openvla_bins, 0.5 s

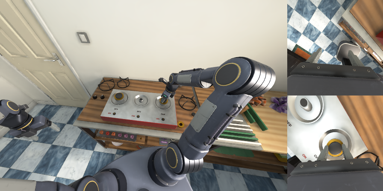R 156 27 738, -16 55 82, 60 -60 52, 45. L -519 204 513, 0 66 75, 88 -37 31, 88. Base. Head -18 49. Camera 1545, 0 -66 -75

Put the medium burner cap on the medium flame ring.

128 128 128 128 128 128 137 128 128 128 128 128 128 205 128 128 128 128 128
